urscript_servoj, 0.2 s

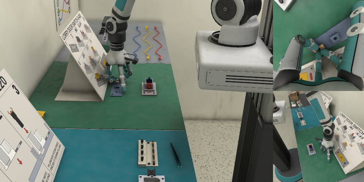R joints 36 51 103 0 27 -42, 476 -304 830, 0 0 -100, 99 10 0, 10, tips 0 -13 132, 106 -34 135, 8 11 132, -7 11 132, -106 -35 135. Torso joints 766. Camera 233 1071 1442, 10 -90 -43, -99 -12 1
servoj([0.6314, 0.8878, 1.7892, -0.0016, 0.4629, -0.7311])
rq_move(239)
set_thumb([0.000, -0.013, 0.132])
set_index([0.106, -0.034, 0.135])
set_middle([0.008, 0.011, 0.132])
set_ring([-0.007, 0.011, 0.132])
set_little([-0.106, -0.035, 0.135])
set_torso([0.766])

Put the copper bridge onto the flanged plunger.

servoj([0.6308, 0.8752, 1.7952, -0.0009, 0.4696, -0.7310])
rq_move(245)
set_thumb([0.000, -0.010, 0.130])
set_index([0.100, -0.032, 0.139])
set_middle([0.007, 0.009, 0.130])
set_ring([-0.007, 0.009, 0.131])
set_little([-0.100, -0.033, 0.139])
